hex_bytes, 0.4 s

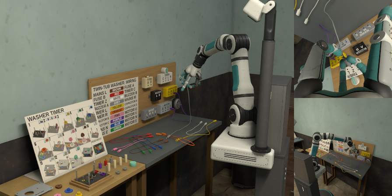R 251 445 2315, -40 87 28, -72 -49 50, 19, tips 0 -17 132, 109 -35 133, 11 14 133, -11 14 133, -113 -37 130. Base. Camera 721, 0 22 97, 100 0 0

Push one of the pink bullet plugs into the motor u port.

7FB72597D800800800E5E800800800800800800800800800800800800800800800800800800
